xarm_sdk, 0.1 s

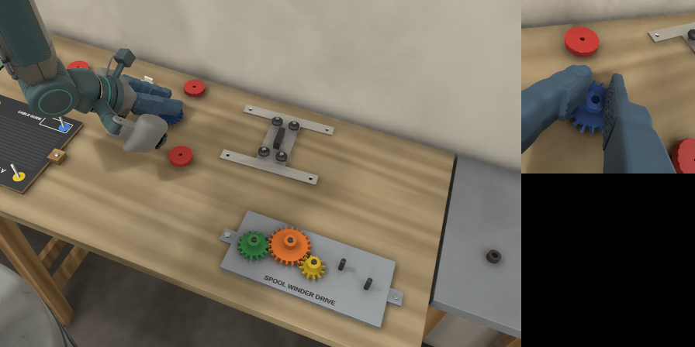R 600 107 30, 74 -34 -58, -42 -91 0, 18. Camera 84 -362 685, 55 29 -78, 51 -86 4
arm.set_servo_cartesian([600.3, 106.6, 29.6, -179.9, -54.4, -24.7])
arm.set_gripper_position(172)

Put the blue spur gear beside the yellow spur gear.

arm.set_servo_cartesian([600.8, 106.3, 35.1, -179.8, -54.4, -24.9])
arm.set_gripper_position(0)
